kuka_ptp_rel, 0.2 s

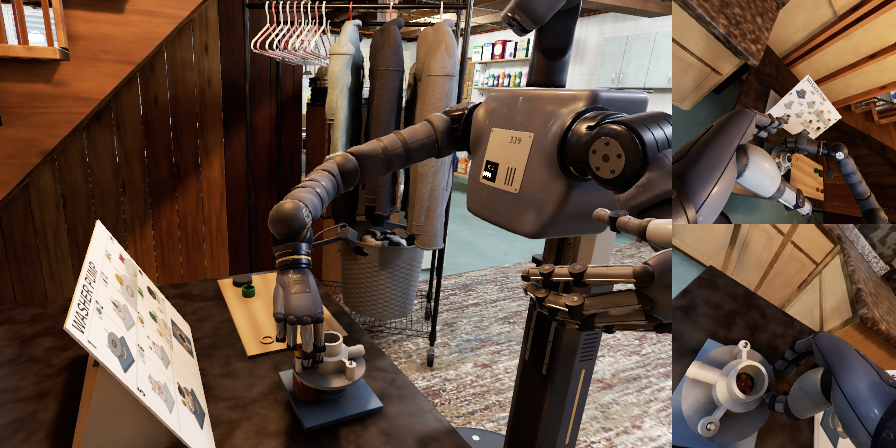R joints 70 6 -85 66 91 -53 -34, 544 119 873, 0 0 -100, 6 100 0, 33, tips 19 22 125, 24 70 126, 6 70 125, -10 40 66, -21 39 59. L joints -11 40 63 116 -72 94 -112, 352 407 1144, 22 -97 -11, -88 -25 41, 96, tips 15 12 123, 21 -106 124, 4 -106 125, -13 -107 122, -28 -104 102. Torso joints 711. Base. Camera 696 717 1281, -29 -91 -29, -95 30 3

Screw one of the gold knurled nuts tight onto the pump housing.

R: PTP_REL {A1 0.01, A2 0.11, A3 -0.28, A4 1.22, A5 -0.72, A6 0.27, A7 1.40}
R: GRIP(23.2)
R: SET_thumb({thumb_x -0.9, thumb_y 1.4, thumb_z -0.3})
